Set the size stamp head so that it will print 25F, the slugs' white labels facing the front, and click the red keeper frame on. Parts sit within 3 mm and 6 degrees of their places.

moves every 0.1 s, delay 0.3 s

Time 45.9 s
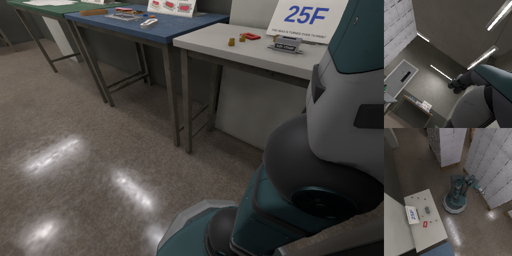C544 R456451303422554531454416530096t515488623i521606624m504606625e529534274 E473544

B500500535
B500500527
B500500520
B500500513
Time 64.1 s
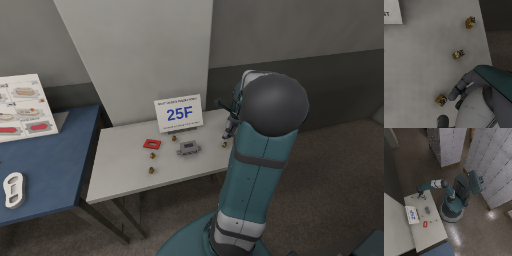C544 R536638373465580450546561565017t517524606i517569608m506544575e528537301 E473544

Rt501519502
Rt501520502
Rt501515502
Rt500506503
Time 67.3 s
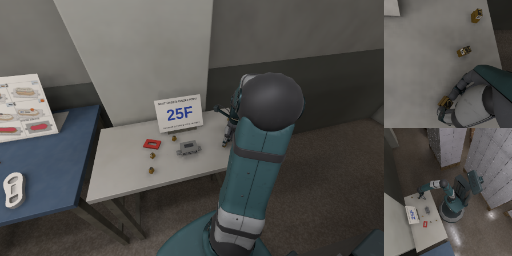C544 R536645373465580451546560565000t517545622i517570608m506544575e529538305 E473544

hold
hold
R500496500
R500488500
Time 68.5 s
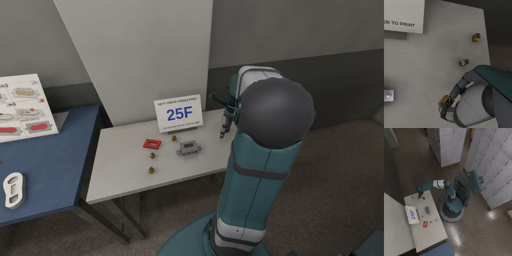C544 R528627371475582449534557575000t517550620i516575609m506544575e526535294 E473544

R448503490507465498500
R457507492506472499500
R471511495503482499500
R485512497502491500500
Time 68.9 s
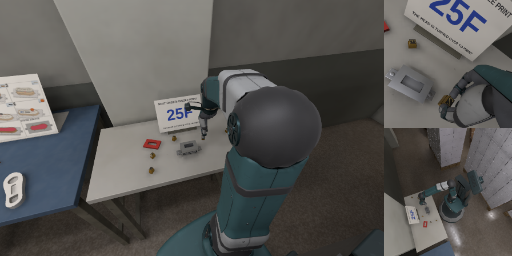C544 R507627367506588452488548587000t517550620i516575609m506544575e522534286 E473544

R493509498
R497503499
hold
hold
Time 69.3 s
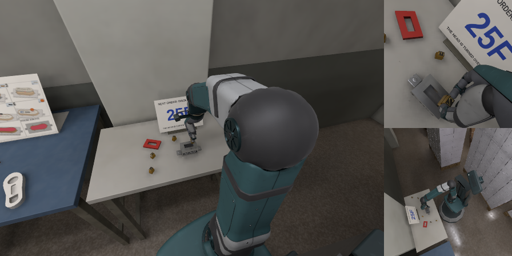C544 R498631365518590459469544584000t517550620i516575609m506544575e521534285 E473544

R499505501498501500500
R499509501496501499500
R499511502
R500509501
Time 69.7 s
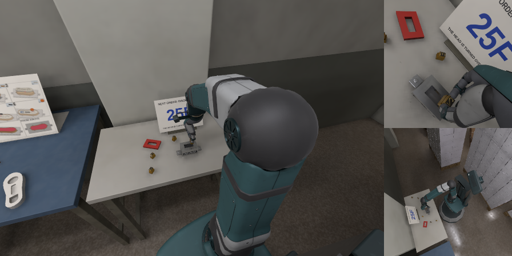C544 R498631365517590459469544584000t517550620i516575609m506544575e521534285 E473544

R500505500
R500503500501500500500
R500502500502500501500
R500501500503500501500
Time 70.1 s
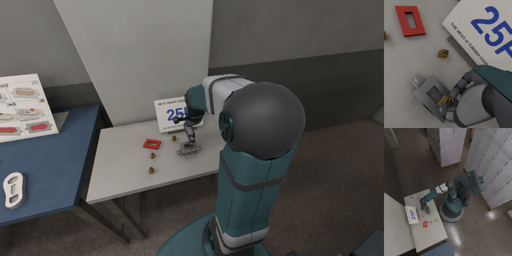C544 R498635365518588456470548583000t517550620i516575609m506544575e520535290 E473544

R500500500503500501500
R500500500
R500501499503500501500
R501501499503500501500
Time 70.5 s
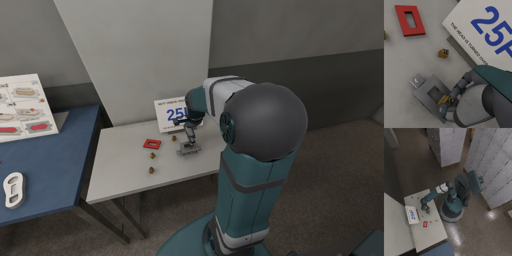C544 R497636365517589458470545584000t517550620i516574609m506544575e520534289 E473544

R501501499504500501500
R500501499503500501500
R500501499504500501500
R501502499504501501500
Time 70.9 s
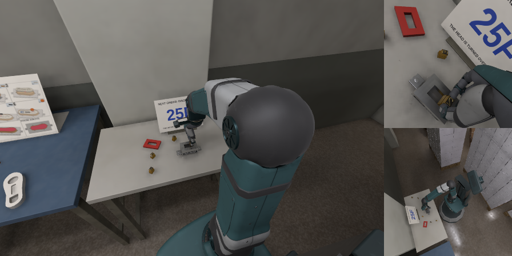C544 R498636365516591462470541586000t517550620i516575609m506544575e521534287 E473544

R502504499
R502504500502501500500
R502503500501500500500
hold
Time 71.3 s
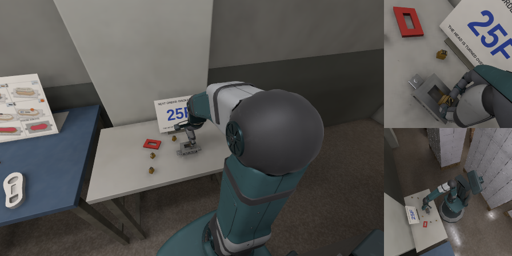C544 R498637365515593467470536588000t517550620i516575609m506544575e521534284 E473544

hold
hold
Rt511477506i500499500
Rt511468505i500499500
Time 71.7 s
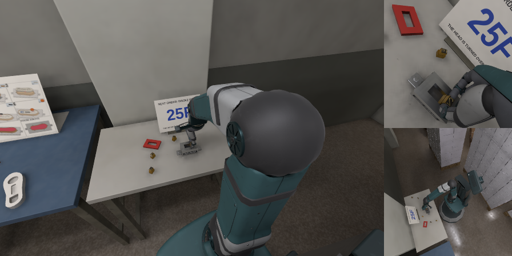C544 R498638365514593468470535589000t517550620i516575609m506544575e521534283 E473544

Rt513466504i500501500
Rt501477500
Rt494495500
Rt492504500
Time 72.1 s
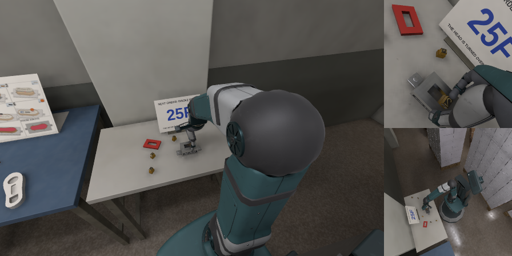C544 R498638365514594468470535589016t526527625i516574609m506544575e521534283 E473544

Rt494508500
Rt495508500
hold
hold
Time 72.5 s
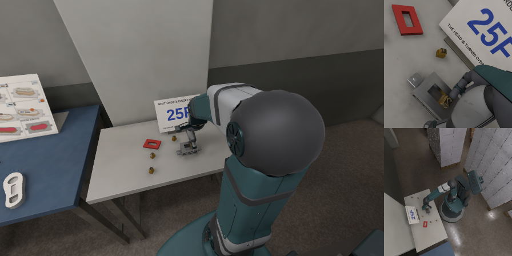C544 R498638365514593468470535589026t522518626i516575609m506544575e521534283 E473544

R499494502499500500500t499494495i501495499
R499486504498501500500t499493487
R503474507494504499500t498493482
R511466511491510500500
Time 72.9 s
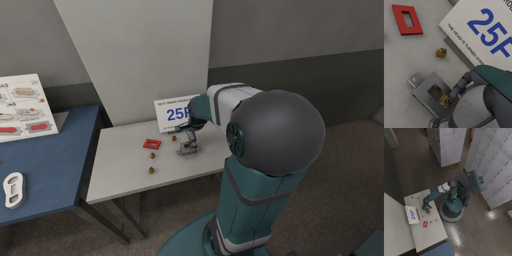C544 R498638365514593467470535588020t518524626i516575609m506544575e521534283 E473544

R530476522491527502500t499505492
R548493533491543504500
R559504540491551504500
R562507541492552504500
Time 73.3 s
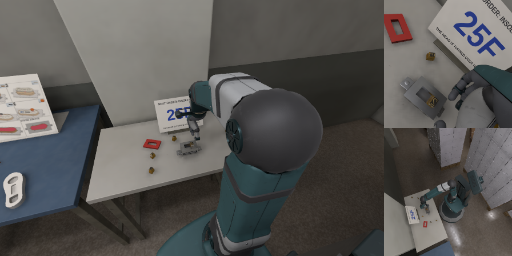C544 R501627368510590458480543588024t517517608i517570608m506544575e521534284 E473544

R563507540493551503500
R561509539494548503500
R553515534495541502500
R541521527496532501500
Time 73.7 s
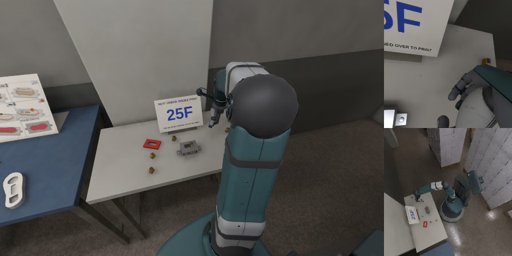C544 R522627384472584453538554575018t517524606i517570608m506544575e524537300 E473544

R524522516498519501500
R510520506500508500500
R502512501
hold
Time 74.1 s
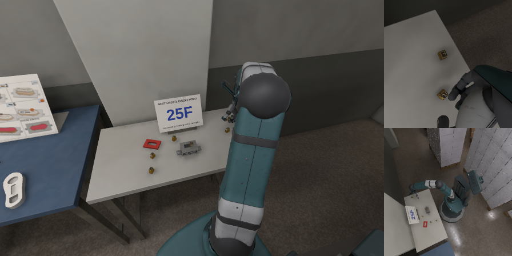C544 R541633398448580469568560541018t517524606i517570608m506544575e531544316 E473544

hold
hold
Rt501503503
Rt502521501
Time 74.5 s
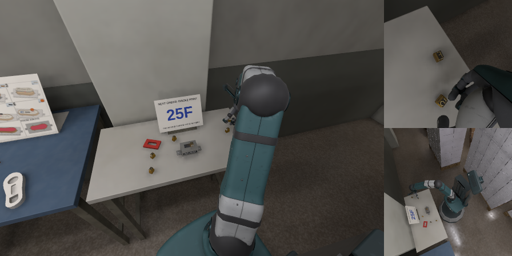C544 R542638399447580471570560539018t517524606i517570608m506544575e533546319 E473544

Rt502521501
Rt501516501
Rt500506503
Rt500501504
Rt500499505
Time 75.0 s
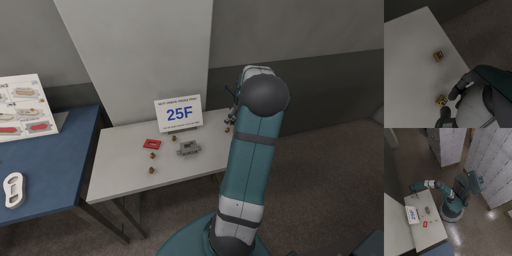C544 R542638399447580471570560539000t518542608i517570608m506544575e533546319 E473544

Rt499497505
Rt499497505
Rt499497505
Rt499497504
Rt499497504
R500501500t499497503
R500508500t499497502
R500515500t500497502
R500518500t500497502
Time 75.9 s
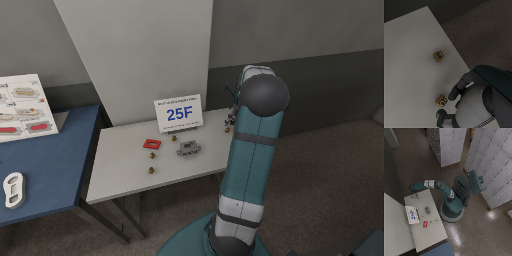C544 R542638399447580471570560539003t516539621i517570608m506544575e533546319 E473544

R500516500
R500510499t499498501
hold
R500500500
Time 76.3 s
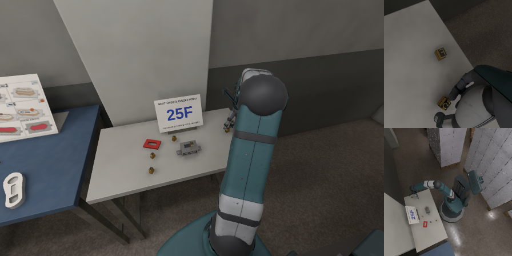C544 R542643399447580471570560539007t516535623i517570608m506544575e533547321 E473544

hold
Rt500481501
Rt500494500
Rt501516498
Rt503528495
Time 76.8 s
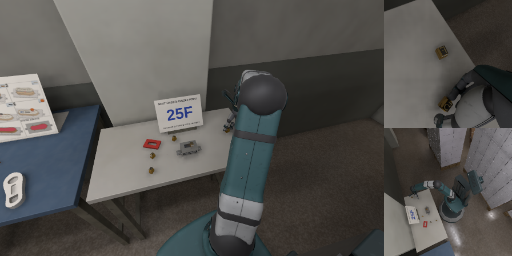C544 R542645399447580471570560539008t515533624i517570608m506544575e533547322 E473544

hold
hold
Rt501511495
hold
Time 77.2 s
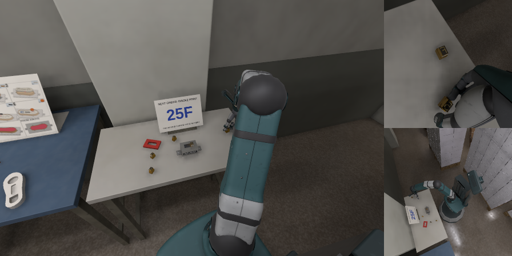C544 R542645399447580471570560539001t516540623i517570608m506544575e533547322 E473544

Rt500510495
Rt502509495
hold
Rt502509495
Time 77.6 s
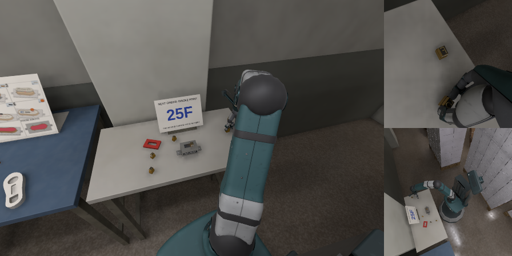C544 R542645399447580471570560539000t517547621i517572608m506544575e533547322 E473544

hold
R500500500
R500494500
R500486500
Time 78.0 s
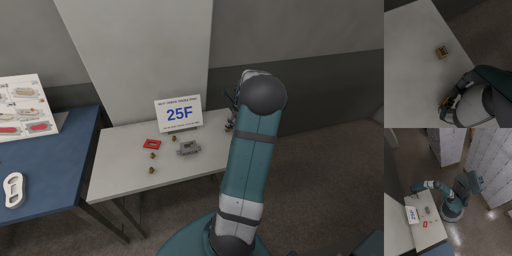C544 R542645399447580471570560539000t517548620i517573608m506544575e533547322 E473544

R499472499
R496462497500497500500
R483462489501488500500
R468470479503477499500
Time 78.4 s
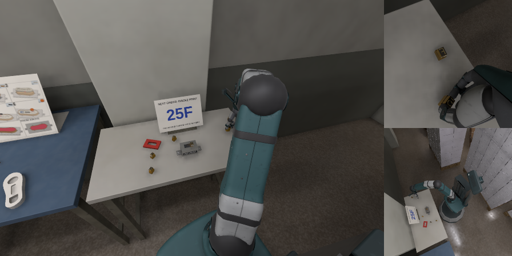C544 R542642399447580471570560539000t517549620i517574609m506544575e533547321 E473544

R455482471504467498500
R450493467505462498500
R447499465505459498500
R446500465505457497500
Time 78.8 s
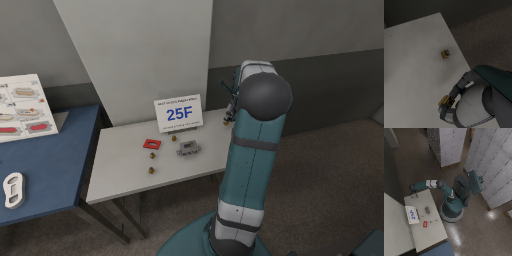C544 R536628394453581465563559551000t517549620i517574609m506544575e529541312 E473544

R445500465505456497500
R446501465505456497500
R451503468505460497500
R458505473505466498500
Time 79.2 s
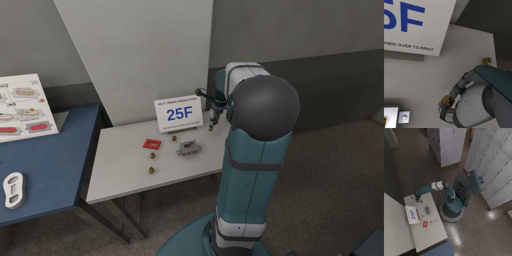C544 R516627379481586452525552582000t517549620i517574609m506544575e523536297 E473544

R471509483503477499500
R484512491501489499500
R493510497500497500500
hold
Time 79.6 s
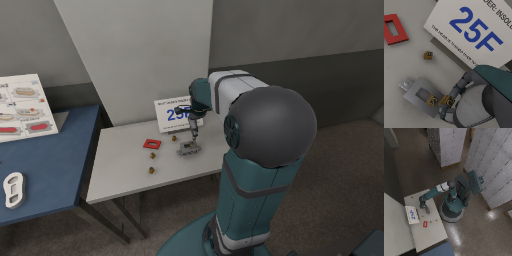C544 R498628366512589456478545586000t517549620i517574609m506544575e521534286 E473544

R498500500
hold
hold
hold
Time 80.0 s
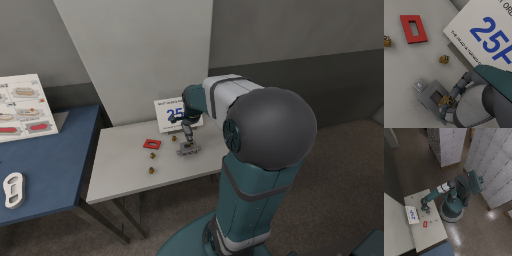C544 R495631364517590459469544584000t517549620i517574609m506544575e521534285 E473544

R500505500499501500500
R499510500498502500500
R499511501
R499508502
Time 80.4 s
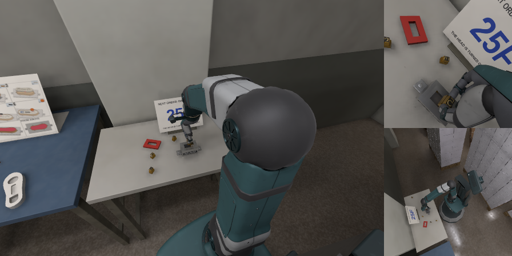C544 R494631364517590459469544584000t517549620i517574609m506544575e520534286 E473544

R500505501501500500500
R500502500502500501500
R501501499503500501500
hold
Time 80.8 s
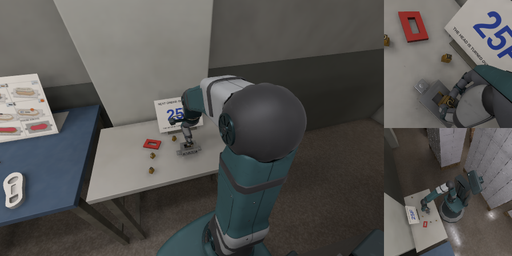C544 R494635365516589457471546584000t517549620i517574609m506544575e520534288 E473544

R500502500502500500500
R500501500502500501500
R500501499503500501500
R500501499503500501500
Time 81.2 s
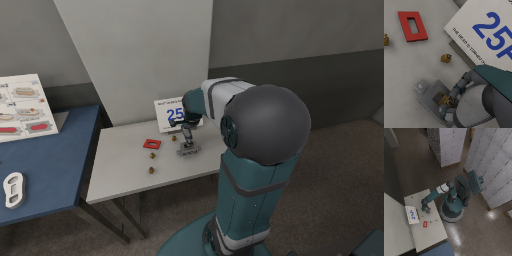C544 R494636364515590460471543585000t517549620i517574609m506544575e520534287 E473544

R500501499503500501500
R501501499503500501500
R501501498504500501500
R501501498503500501500
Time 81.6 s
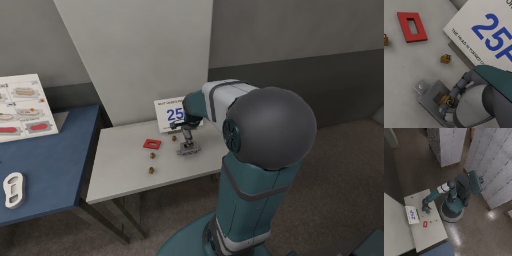C544 R494637364514592463470539587000t517549620i517574609m506544575e520534285 E473544

R501502499503500501500
R502504500
R502503500501500500500
hold
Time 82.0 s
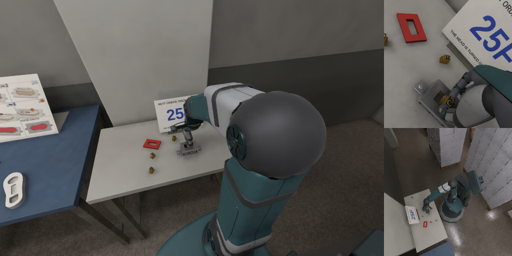C544 R494637364513594468470535589000t517549620i517574609m506544575e521534283 E473544

hold
hold
Rt512479503i500499500
Rt510475504i500499500
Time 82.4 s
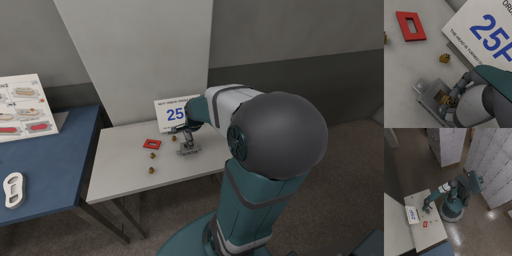C544 R495638364513594469469533589000t517549620i517574609m506544575e521534282 E473544

Rt510475503i500501500
Rt499486501
Rt495498500
Rt494504500
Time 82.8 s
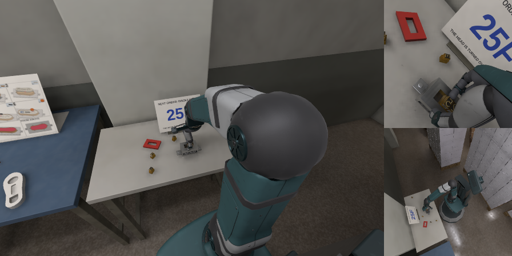C544 R495638364513594469470533589013t527530623i517573609m506544575e521534282 E473544

Rt496506500
hold
hold
R500495502t496491495i500495499
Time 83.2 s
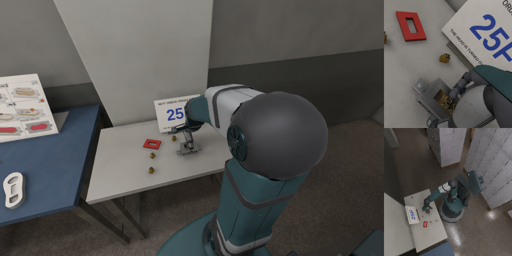C544 R495638364513594469470533589019t523525623i517574609m506544575e521534282 E473544

R500488504498500500500t495489486
R501475505495501499500t495490484
R506468509493502498500t497497488
R521474523492504498500t500505495
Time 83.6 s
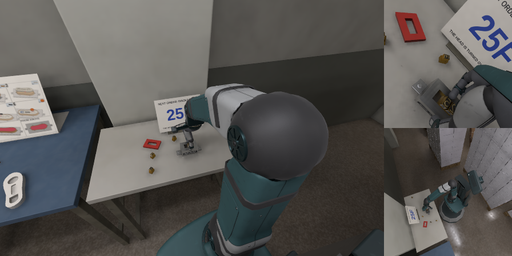C544 R495637364513594469470534589018t520524621i517572608m506544575e521534282 E473544

R537488537493507497500t500500499i501497499m500500499
R546499546493508498500t500506499i501491497m500500497
R550503547494507498500t500502500i500499500m500501500
R551505548495506499500t501508498i501496499m500500499
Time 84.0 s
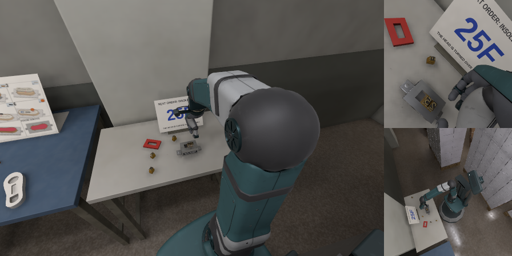C544 R500626371514590459475543587020t517521607i517569608m506543575e521534285 E473544

R552505548495506499500t500501500i499505501m500500502
R552505548495504499500
R551505548496503500500t500498501
R551506548496502500500
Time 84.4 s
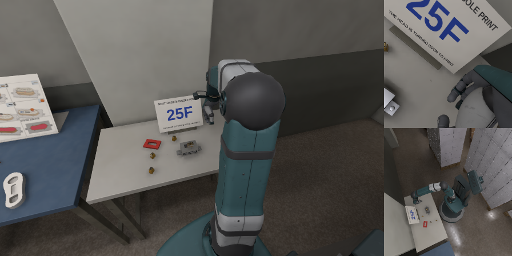C544 R520627390511586450485551585013t517526606i518565607m506544573e522538305 E473544

R549507546496502500500
R541514539496501500500
R531520530497501500500
R517521517499500500500
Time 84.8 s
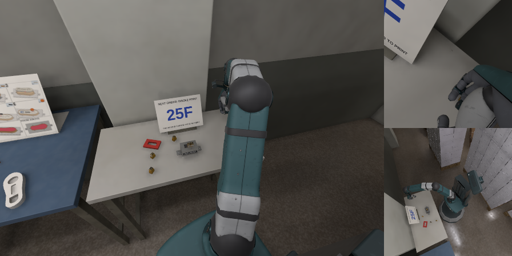C544 R540628410509582444489557581017t517525606i517569607m506544574e529550327 E473544

R507518507
R501510501
R500504500
hold
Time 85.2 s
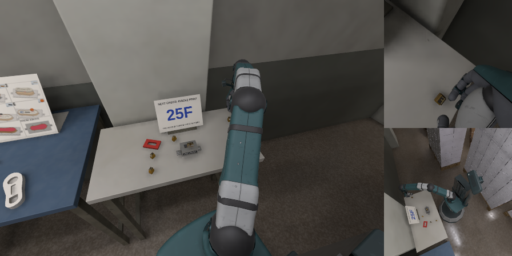C544 R550636420508580440489560579017t517525607i517569607m506544574e536566342 E473544

hold
Rt501503503
Rt501519503
Rt501519502
Rt501515502
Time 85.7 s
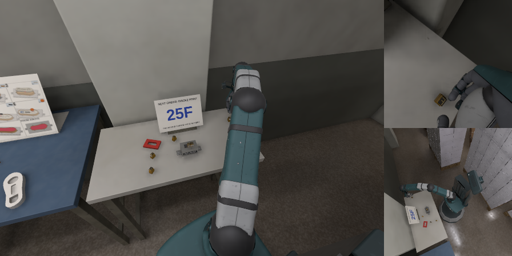C544 R551638420508580441489560579017t517524607i517569607m506544574e536566342 E473544

Rt501506503
Rt500501504
Rt499499504
Rt499498504
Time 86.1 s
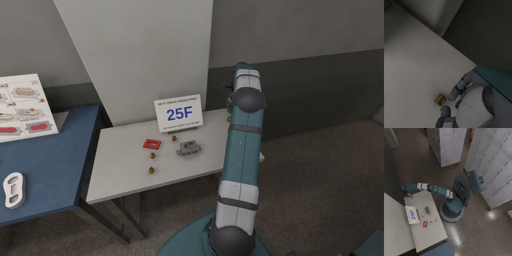C544 R551638420508580441489560579000t518542610i517569607m506544574e536566342 E473544

Rt499497504
Rt499497504
Rt499497503
Rt500498503
R500501500t500498503
R499508500t500498502
R498515500t499498502
R499518500t499498502
R500516500t499498502
